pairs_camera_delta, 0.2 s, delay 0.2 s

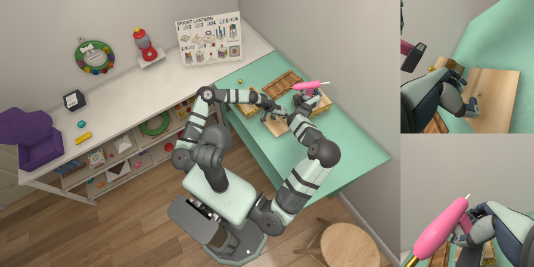R 512 -200 1064, 3 -69 73, 98 -13 -17, 45, tips 13 8 105, 17 66 106, 3 66 106, -11 66 103. L 434 -80 1242, 22 46 86, -98 9 20, 20, tips 13 -16 91, 14 -62 91, 6 -36 62, -8 -34 55. Base. Camera 1173, -20 -46 -86

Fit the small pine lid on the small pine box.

R: position x=+0 y=+0 z=-1 grip=-15 thumb thumb_x=+2 thumb_y=+11 thumb_z=+0 index index_x=+0 index_y=-6 index_z=-1 middle middle_x=+0 middle_y=-3 middle_z=-1 ring ring_x=+0 ring_y=-2 ring_z=+0 | L: position x=+1 y=+1 z=+4 thumb thumb_x=+0 thumb_y=+1 thumb_z=+0 index index_x=+0 index_y=-1 index_z=+0 middle middle_x=+0 middle_y=+0 middle_z=+0 ring ring_x=+0 ring_y=+0 ring_z=+0
